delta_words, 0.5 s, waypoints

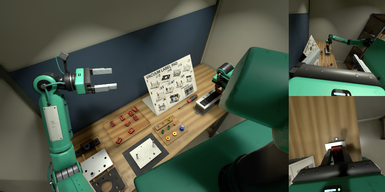R 518 738 733, 23 96 16, 60 -1 -80, 35. L -136 352 422, 94 16 30, 32 -14 -94, 110. Camera 1696, -2 73 68, 100 2 0

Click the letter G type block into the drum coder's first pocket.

R left 1 down 13 tipaway 0 close 15 L right 0 tipaway 0
